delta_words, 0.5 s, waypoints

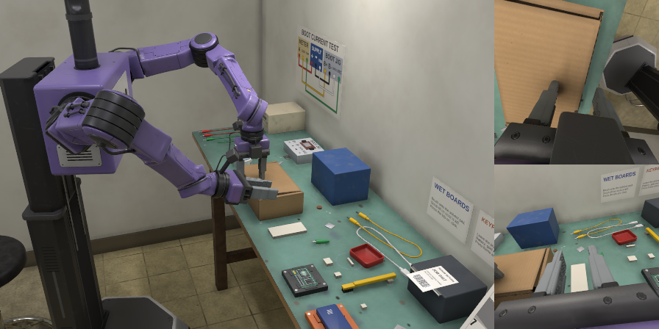R 50 626 1105, 91 29 30, 31 -1 -95, 36. L 5 688 1298, -2 100 -1, -95 -2 -30, 55. Base. Camera 779, -1 45 89, 100 1 0

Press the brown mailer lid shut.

R right 0 tipaway 0 L left 2 up 21 away 5 tipnear 1 tipleft 4 close 1 B500500500
